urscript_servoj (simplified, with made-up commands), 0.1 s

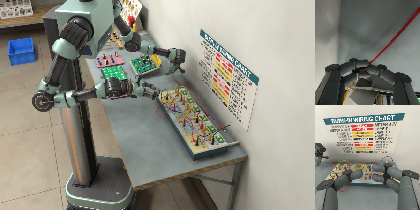R joints -32 20 139 48 -39 59, 420 -145 324, 77 54 -33, 58 -82 0, 18, tips 0 -18 130, 12 17 131, -12 17 130. L joints 15 20 60 -13 -91 54, 396 524 41, -31 49 -81, -54 -80 -28, 0, tips 0 7 129, 12 -6 130, -12 0 128. Torso joints 870. Base. Camera 658 -1449 1197, -14 80 -59, 98 18 0
right: servoj([-0.5629, 0.3520, 2.4311, 0.8307, -0.6774, 1.0311])
right: rq_move(218)
right: set_thumb([0.000, -0.018, 0.130])
right: set_index([0.012, 0.017, 0.131])
right: set_middle([-0.012, 0.017, 0.130])
left: servoj([0.2560, 0.3438, 1.0406, -0.2281, -1.5893, 0.9486])
left: rq_move(255)
left: set_thumb([0.000, 0.007, 0.129])
left: set_index([0.012, -0.006, 0.130])
left: set_middle([-0.012, 0.000, 0.128])
set_torso([0.870])
set_base([0.000, 0.000, 0.0000])

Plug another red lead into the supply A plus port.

right: servoj([-0.5601, 0.3503, 2.4282, 0.8317, -0.6793, 1.0297])
right: rq_move(219)
right: set_index([0.012, 0.017, 0.130])
right: set_middle([-0.012, 0.017, 0.131])
left: servoj([0.2534, 0.3478, 1.0624, -0.2254, -1.6126, 0.9420])
left: rq_move(254)
left: set_thumb([0.000, 0.001, 0.125])
left: set_index([0.012, 0.001, 0.127])
left: set_middle([-0.012, 0.002, 0.127])
set_base([0.000, 0.000, -0.0002])
